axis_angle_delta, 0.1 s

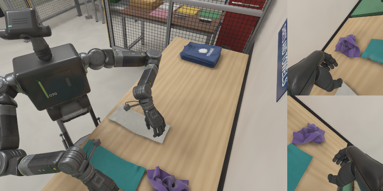R 566 22 987, 0 0 -100, 86 51 0, 38, tips 15 20 124, 21 73 125, 4 73 125, -12 73 121, -27 75 109. L 428 323 989, 0 0 -100, -99 -10 0, 38, tips 15 -20 124, 21 -73 125, 4 -74 126, -13 -74 122, -28 -76 109. Base. Camera 827 38 1761, -60 35 -72, 51 86 0

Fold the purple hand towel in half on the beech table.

right position: -0.1 0.0 0.0; gripper: 3.8; thumb: 0.0 0.0 0.0; index: 0.0 0.1 0.0; middle: 0.0 0.0 0.0; little: 0.0 0.0 -0.1
left position: -0.1 0.0 0.0; rotation: 0.82 0.25 0.51 0.1; thumb: 0.0 0.0 0.1; index: 0.0 0.0 0.0; middle: 0.0 0.0 0.0; ring: 0.0 0.0 0.0; little: 0.0 0.0 0.0
base: 0.9 2.7 0.1
